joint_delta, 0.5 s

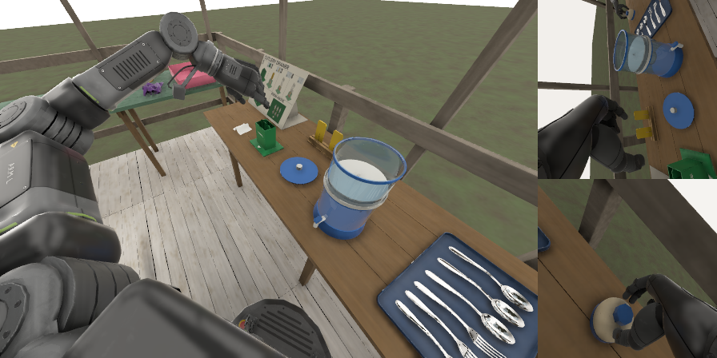R joints 113 104 -121 68 106 -42 -26, 303 -749 69, 0 0 -100, 95 -30 0, 51, tips 15 14 124, 24 80 125, 6 80 125, -10 40 66, -21 39 60. L joints 106 65 -83 91 118 -62 -80, 548 286 333, 61 -3 -80, 4 100 0, 45, tips 15 -6 125, 15 -87 126, 6 -44 74, -10 -41 65, -22 -39 60. Torso joints 267. Base. Head 24 45. Camera 95 31 575, 60 29 -75, 40 -91 -3

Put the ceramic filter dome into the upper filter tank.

R502497490496509507494478t500512500i500487500m500487500r500500501l501500500 Lt500500500i500500500m500500500r500500499l500500500 B500500500
